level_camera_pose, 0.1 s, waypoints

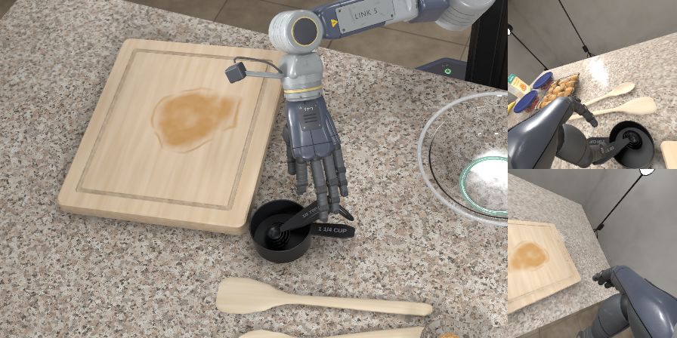R -179 948 1338, 0 100 0, -93 0 -36, 96, tips 15 -12 123, 21 106 124, 4 106 125, -13 107 122, -28 104 102. L -44 1105 810, -12 99 -10, -25 7 96, 64, tips 20 -24 125, 21 -68 126, 4 -139 114, -16 -134 108, -35 -118 92. Camera 1264, -9 80 60, 99 11 0
R455737584500600500407500464096t500500500i500500500m500500500r500500500l500500500 L489776453488599490475507596064t500500500i500500500m500500500r500500500l500500500

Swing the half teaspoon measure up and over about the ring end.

L486778451488599489469506595065l500499499
